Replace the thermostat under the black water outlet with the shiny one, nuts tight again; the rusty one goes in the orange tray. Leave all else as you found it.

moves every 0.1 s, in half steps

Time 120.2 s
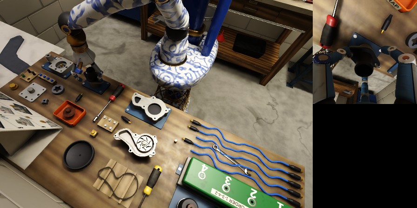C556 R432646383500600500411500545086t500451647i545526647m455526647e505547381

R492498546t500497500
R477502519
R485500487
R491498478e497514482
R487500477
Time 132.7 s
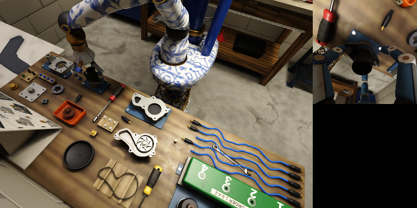C556 R429647385501600500410500544093t500441646i545526647m455526647e501548380

R483500485t500509501
R493498482t500511501
R526500495t500510500
R551500516t500502500
R530498537t500498500e519482515
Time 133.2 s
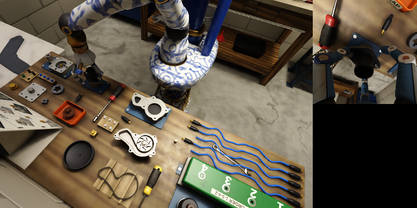C556 R432647384500600500411500546086t500451647i545526647m455526647e504547381

R492498544e490498510
R477500519t500497500
R484500489
R491500478
R489500475
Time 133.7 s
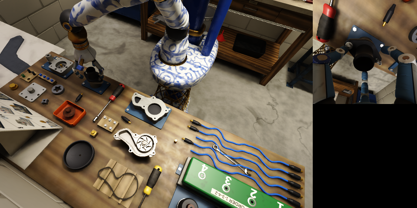C556 R430647388501600501410500545090t500445647i545526647m455526647e502548381

R481500477t500502499
R477500485t500507500
R483500485t500509500
R493500482t500511500
R526500495t500509499
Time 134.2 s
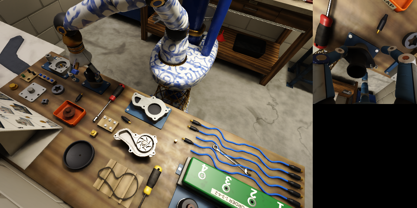C556 R427647382500600500411500545088t500448647i545526647m455526647e500550379

R551498516t500502500
R530498537t500498500
R492500546t500497501
R477502521
R484500489t500499500
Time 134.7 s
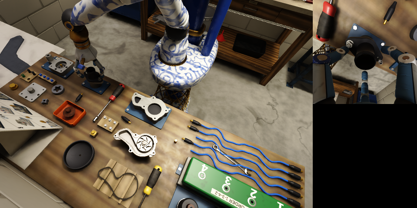C556 R430647389500600500411500546088t500448647i545526647m455526647e502546382

R491498476
R489498475
R481500477
R477500485t500506500
R481500485t500509500e493514486
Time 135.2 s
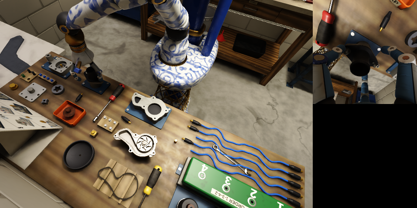C556 R428647384501600500410500545093t500440646i545526647m455526647e501549380

R493498482t500511500
R526500495t500510500
R551500516t500502500
R532498535t500498500
R496498540
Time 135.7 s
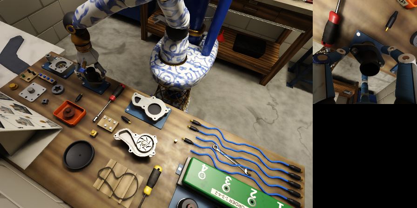C556 R433647386500600500411500545087t500450646i545526647m455526647e505546381

R479500517t500498500
R480500491
R489500483
R491500484
R489500483
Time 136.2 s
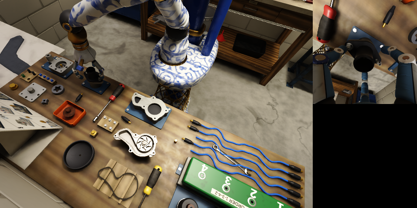C556 R430647387501600500410500544091t500443646i545526647m455526647e502547381

R491500484
R509500482t500508501
R527500485t500510501
R532500501t500508500
R519500519t500501500
